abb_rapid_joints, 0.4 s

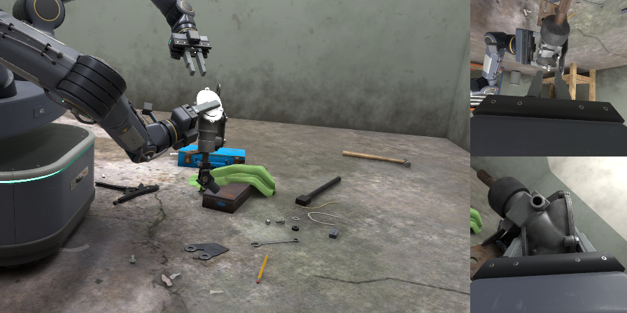R joints 26 99 36 92 -66 -60 82, 553 89 343, 71 66 24, 20 -51 84, 77. L joints 41 32 29 106 29 37 -107, 502 190 446, 33 -71 -62, 90 44 -2, 22. Torso joints 11. Camera 612 -1168 612, 1 96 -28, 100 2 9
T_ROB_R: MoveAbsJ [25.5,99.2,35.6,91.9,-66.3,-60.4,82.4], vmax, fine, tool0;
T_ROB_R: g_MoveTo 77.2;
T_ROB_L: MoveAbsJ [41.1,32.3,28.5,105.5,29.4,37.3,-107.2], vmax, fine, tool0;
T_ROB_L: g_MoveTo 21.8;
Set_torso [10.7];

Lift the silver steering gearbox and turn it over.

T_ROB_R: MoveAbsJ [24.3,100.5,33.7,87.4,-75.2,-68.7,74.4], vmax, fine, tool0;
T_ROB_R: g_MoveTo 67.4;
T_ROB_L: MoveAbsJ [33.7,31.6,29.2,101.4,17.5,38.4,-114.4], vmax, fine, tool0;
